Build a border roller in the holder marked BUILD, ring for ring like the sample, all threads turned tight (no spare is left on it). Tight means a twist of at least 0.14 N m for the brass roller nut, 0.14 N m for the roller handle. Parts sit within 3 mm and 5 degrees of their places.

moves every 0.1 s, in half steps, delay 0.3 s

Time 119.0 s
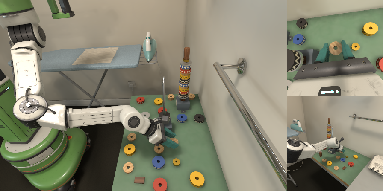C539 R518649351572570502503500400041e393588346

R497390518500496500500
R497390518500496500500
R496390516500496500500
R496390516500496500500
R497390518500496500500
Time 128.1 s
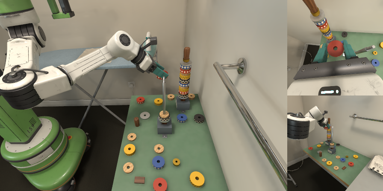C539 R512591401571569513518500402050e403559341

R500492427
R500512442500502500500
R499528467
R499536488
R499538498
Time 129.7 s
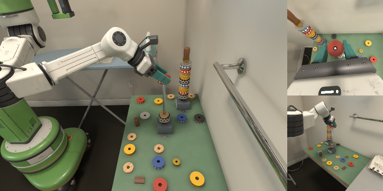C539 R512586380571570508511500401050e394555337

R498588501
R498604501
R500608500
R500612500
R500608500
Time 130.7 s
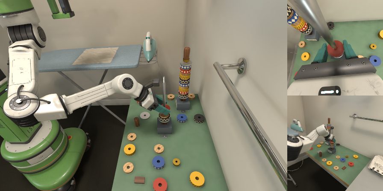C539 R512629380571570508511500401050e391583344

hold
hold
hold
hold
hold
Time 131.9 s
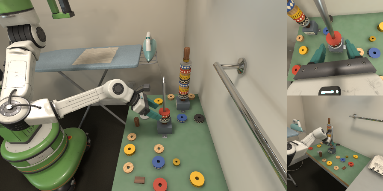C539 R501631378571570508511500401064e379587343

R438552434500506500500
R440552434500506500500
R442552435500506500500e439504511
R449546444500506500500e451504512
R458536456e463502508
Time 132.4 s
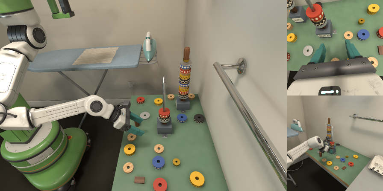C539 R481642364572569505507500400064e356590343

R476520474
hold
hold
hold
hold
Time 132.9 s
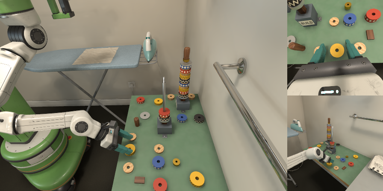C539 R470652351572569502503500400064e345590346

R500514500
R500528500
R501534502
R500528500500502500460
R500518500501502502460
R498508501501500502460
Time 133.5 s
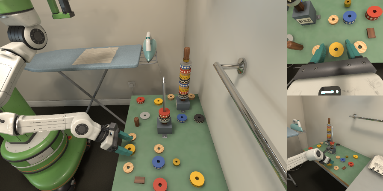C539 R469655350572569502503500400064e345592346

hold
R499500498500500500460
R500498500500500500460
R500498500500500500490
R500500500500500500490
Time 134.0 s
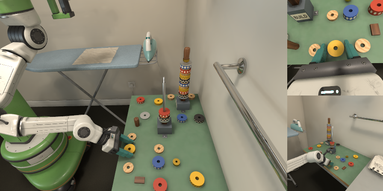C539 R469660351572570502502500400058e346594347

R500500500500500500490
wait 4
R502462501
R505422505e495462481
R515400510500498500500
R525396516
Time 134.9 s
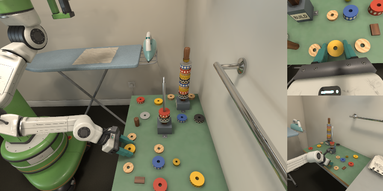C539 R469660351572570502503500400050e346594347

R533394522500498500500
R537394527500496500500e535442469
R539396526e540440472
R539396526499496498500e545434475
R538396525e543428477
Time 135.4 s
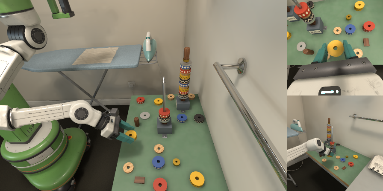C539 R473638353572570502503500400050e349580340

R538396525500496500500e546424481
R539396526
R537396527500496500500
R539396526
R541400528500496500500
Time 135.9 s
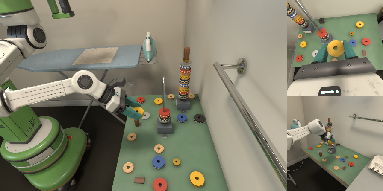C539 R484608360572570505507500400050e360562333

R552414535
R561428541499498498500
R567450545499498498500
R566474544
R557500538
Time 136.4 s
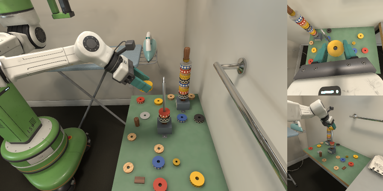C539 R496582368571570507510500400050e374541332

R544516529
R523530516
R508536506
R500536500
R500532500
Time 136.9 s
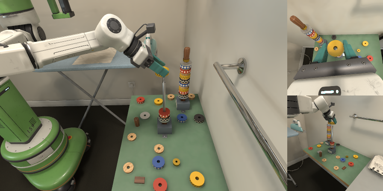C539 R511577379571570507511500401050e392538336

R500520500
hold
hold
hold
hold
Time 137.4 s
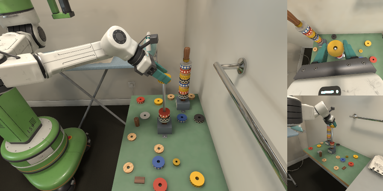C539 R513585380572569508511500401050e394545336

hold
R498498499
hold
R500498500
hold
R500498500
hold
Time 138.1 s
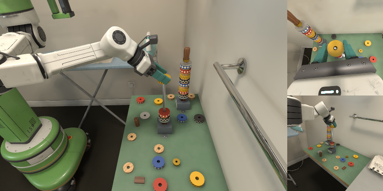C539 R512585379572569507511500401050e394545336

R498500501
R498504501
R498514501
R498526501
R500544500
R500566500
R501586502
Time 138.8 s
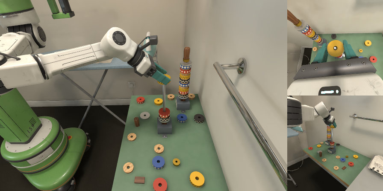C539 R512587379572569508511500401050e394546336

R499598502
R498604501
R499606498
R500594500
R499574502
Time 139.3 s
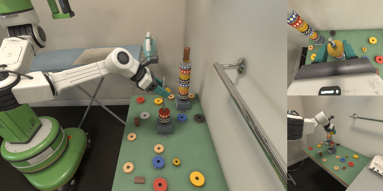C539 R512605380572569508511500401050e393560337

R498548501500498500514
hold
R500502500
hold
hold
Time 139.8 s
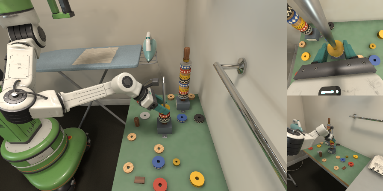C539 R512627380572569508511500401050e392576341

hold
hold
hold
R461496494
R426492496500502500493
R427490523500508500500
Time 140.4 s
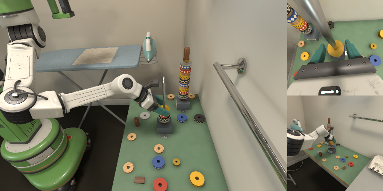C539 R512628380572569508511500401064e392576341

R455490561500514500500e483548515
R492492588500518500500e535560534
R524492599500522500500e580554548
R542496604500522500500e604546560
R544498604500522500500e608538567
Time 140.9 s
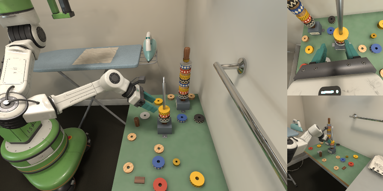C539 R499626387572569503504500400057e383581341

R545500601500520500500e606530574
R549502600500518500500e605522583
R551504600500518500500
R553508599500518500500
R558514594500516500500
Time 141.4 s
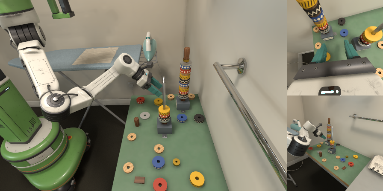C539 R510625414571570489485500401057e408593356

R562520588500516500500
R573530573499514498500
R582540556499512498500
R591550526500512500500
R594558500500508500500
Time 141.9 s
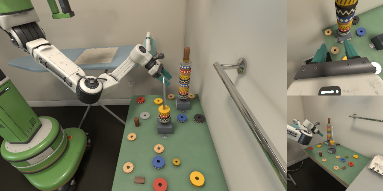C539 R525629439568570478470500405057e432595382

R593562478501506498500
R588562467501504498500
R578554466
R562544468500502500500
R536524479
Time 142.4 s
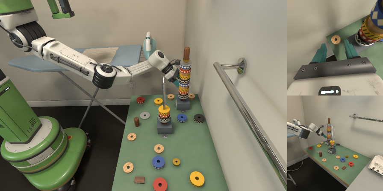C539 R549644441566570472461500408057e444592404

hold
hold
R501500496
R501500498
hold
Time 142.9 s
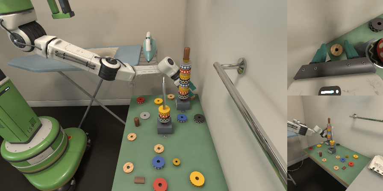C539 R560652437565570471460500409057e447590418

R500506500
R500522500
R498534501
R498534501
R499524498499500498460
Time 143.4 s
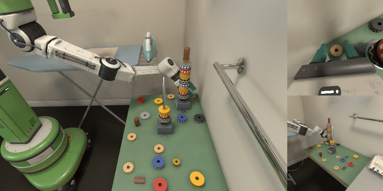C539 R560653436566570471460500408057e447591418

R500512500499500498460
R500504500500500500460
hold
R500498500500500500460
R500498500500500500490
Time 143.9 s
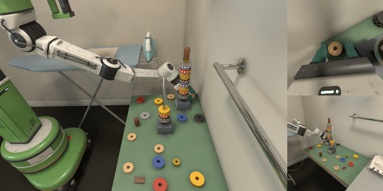C539 R560660436566569471460500408052e446593423

R500498500500500500490
R498498501500500500490
hold
R500500500
hold
hold
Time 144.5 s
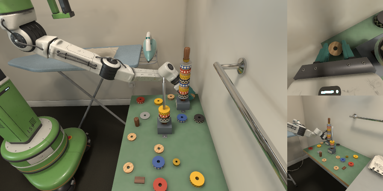C539 R560660436566569471460500408043e446593423

hold
R495462504
R485426506500498500500
R462414513500496500500
R436422524500494500500e477516417
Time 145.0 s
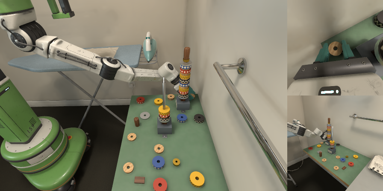C539 R560660436566569471460500408043e446593423

R419424521500494500500
R415424508500492500500
R421422487500490500500
R429420470500490500500
R441420452501490502500
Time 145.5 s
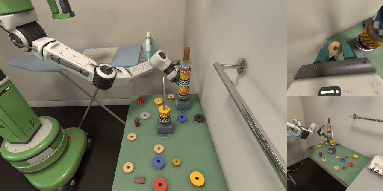C539 R547640441567569474464500407043e442594403

R448420442501488502500
R452418435500488500500
R454418434498488501500
R456418433498486501500
R461418434501486502500e460462426
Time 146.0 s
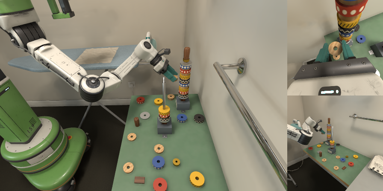C539 R530619432569569481473501404043e433595382

R466416433501484502500
R471414433500480500500
R477412434500476500500
R483414432500474500500
R488426427500476500500
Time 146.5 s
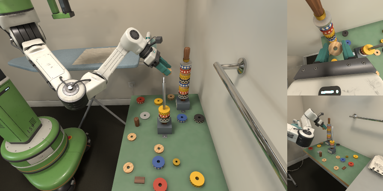C539 R520600417571569489484500401043e422586363

R489440418500480500500e445446445
R490460413500486500500
R489480416500492500500
R491504430500496500500
R493518446
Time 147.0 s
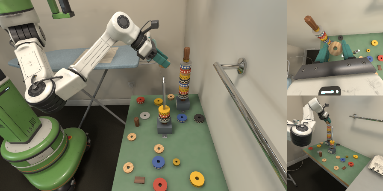C539 R515579398572569504505500400043e410573348

R495532468
R499536488
R499538498
R500532500
R500520500
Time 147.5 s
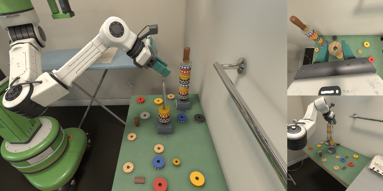C539 R513579380572569508511500401043e399573343

hold
hold
hold
R499502502
R499506504
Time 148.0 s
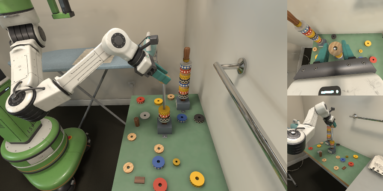C539 R513586379572569508511500401043e398578344

R499518502
R499530502
R498550501
R500568500
R500584500
R500594500
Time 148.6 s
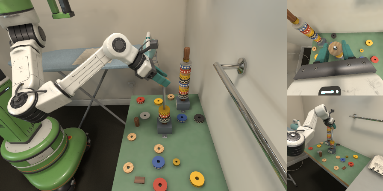C539 R512591380572569508511500401043e397580344

R500598500
R500592500
R498576501
R498556501500500500514
R500530500
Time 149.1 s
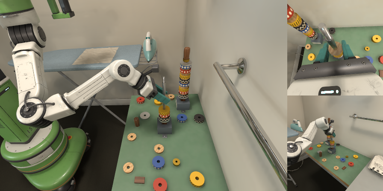C539 R513614380572569508511500401043e392594350

hold
hold
hold
hold
hold
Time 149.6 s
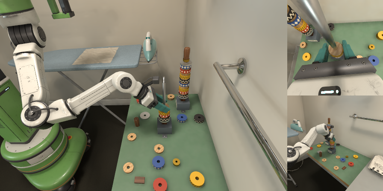C539 R513624380572569508511500401051e390600353

hold
R462496496500500500508
R423496486
R417508463500510500500
R434528442500520500500
R467546420501528502500
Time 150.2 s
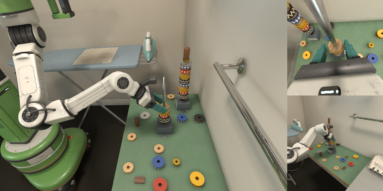C539 R507624379572569508511500401057e387601353

R496558405501534502500e486536531
R511566401500538500500
R513564401500540500500
R515564400500540500500
R514562403500538500500
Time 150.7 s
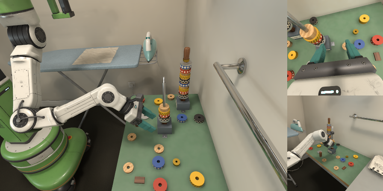C539 R497634360571570492488500401065e372609356

R511556414500534500500
R509544429498528499500
R505526459498516499500
hold
R499500498500502500500
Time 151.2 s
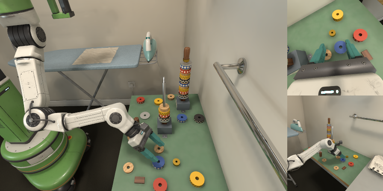C539 R500650336565570469457501410065e378614363

hold
hold
R502514501
R501528502
R501532502
R500526500500500500460
